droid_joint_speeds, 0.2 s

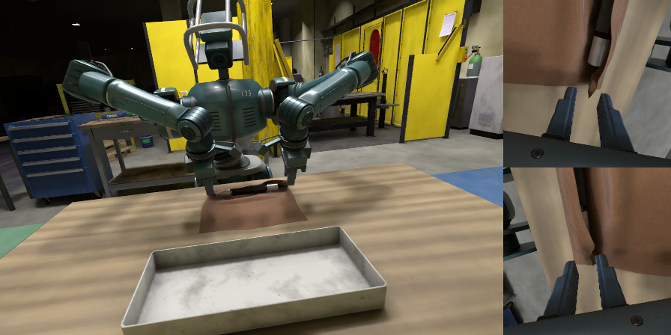R joints 116 26 -122 102 -44 79 -33, 356 -102 906, -44 2 -90, 90 1 -44, 21. L joints 110 28 -114 96 -52 90 -37, 381 121 910, -44 5 -90, -89 9 44, 25. Torso joints 309. Base. Camera 1004 -79 1172, -93 14 -33, 18 98 -9

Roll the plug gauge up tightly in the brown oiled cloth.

[0.11, -0.14, 0.18, 0.22, -0.23, -0.16, -0.13, 0.65, 0.59, 0.68, -0.10, 0.77, -0.34, -0.21, 0.09, 0.78, -0.004, 0.000, 0.000, 0.00]
